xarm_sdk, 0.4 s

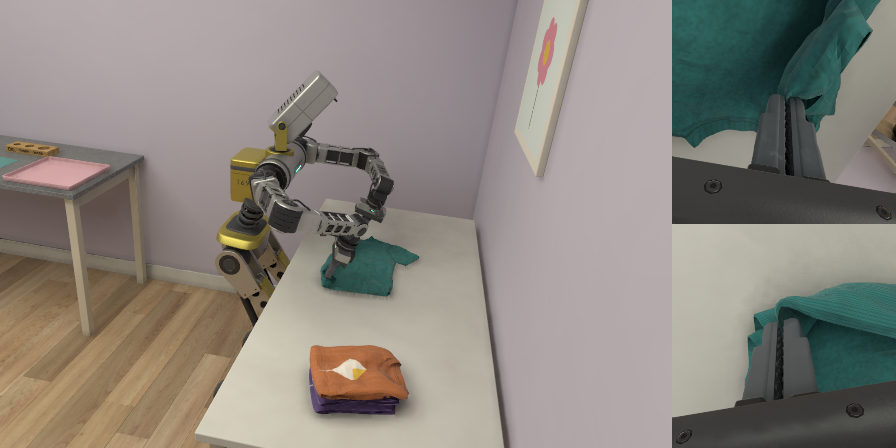R 301 -272 827, -36 3 -93, -18 98 10, 3. L 360 29 863, -34 2 -94, -93 -13 34, 2. Base. Camera 530 -1844 1735, -13 90 -41, 98 18 8
right.set_servo_cartesian([301.0, -271.6, 826.6, 173.6, -20.3, -167.3])
right.set_gripper_position(21)
left.set_servo_cartesian([360.2, 28.6, 863.0, 160.2, 3.5, -83.3])
left.set_gripper_position(16)
base.move(0.0, 0.0, 0.0)

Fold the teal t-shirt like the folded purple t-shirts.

right.set_servo_cartesian([307.8, -271.3, 818.9, 170.8, -19.3, -156.1])
right.set_gripper_position(13)
left.set_servo_cartesian([380.9, 28.4, 833.9, 158.9, 4.5, -79.4])
left.set_gripper_position(13)
base.move(-0.1, 0.0, 0.0)
